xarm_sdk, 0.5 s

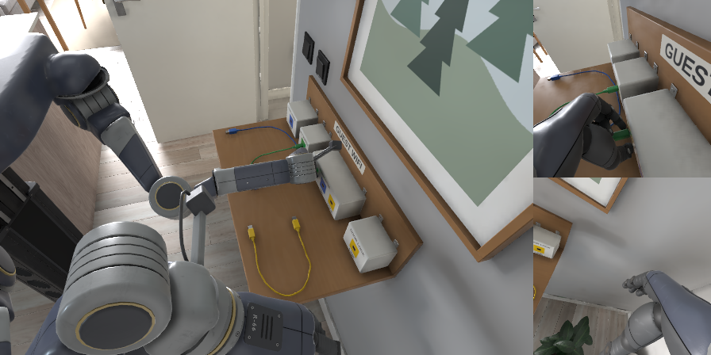R 547 -258 347, 0 0 -100, 100 0 0, 96, tips 15 -12 123, 21 106 124, 4 106 125, -13 107 122, -28 104 102. L 633 294 46, 42 21 -88, 44 -90 0, 11, tips 13 -29 124, 15 -67 125, 7 -43 71, -10 -40 62, -21 -40 56. Base. Camera 543 -344 766, -5 64 -77, 100 8 0
right.set_servo_cartesian([547.0, -257.5, 346.8, -179.9, -0.2, 90.0])
right.set_gripper_position(850)
right.move_thumb(14.9, -12.0, 123.1)
right.move_index(21.1, 105.6, 124.2)
right.move_middle(3.9, 106.3, 125.3)
right.move_ring(-12.5, 106.7, 121.6)
right.move_little(-28.1, 104.4, 102.2)
left.set_servo_cartesian([633.0, 294.4, 45.6, -179.8, -27.9, 25.7])
left.set_gripper_position(98)
left.move_thumb(13.4, -29.1, 124.0)
left.move_index(15.4, -66.8, 125.4)
left.move_middle(6.6, -43.5, 71.1)
left.move_ring(-10.3, -40.3, 62.1)
left.move_little(-21.5, -39.6, 56.2)
base.move(0.0, 0.0, 0.0)

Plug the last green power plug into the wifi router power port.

right.set_servo_cartesian([547.3, -257.4, 346.7, -179.9, -0.1, 90.0])
left.set_servo_cartesian([617.8, 293.9, 45.6, -179.8, -27.9, 25.7])
left.set_gripper_position(102)
left.move_thumb(14.6, -28.2, 124.6)
left.move_index(14.9, -66.0, 125.6)
left.move_middle(6.7, -43.4, 74.6)
left.move_ring(-10.4, -40.4, 65.0)
left.move_little(-20.8, -39.7, 58.9)
base.move(0.1, 0.0, 0.0)
